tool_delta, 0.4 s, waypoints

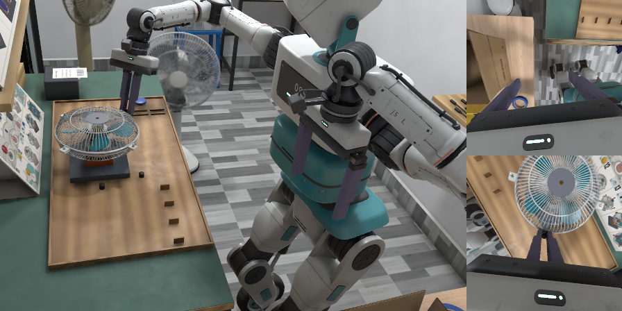R -237 731 1214, -12 94 -31, -94 0 35, 14. L 220 558 697, 0 100 0, -45 0 89, 128. Base. Camera 865, 6 58 81, 99 -10 0

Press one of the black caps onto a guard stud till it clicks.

R503500499501499500486 L502501500500500500500 B500500500
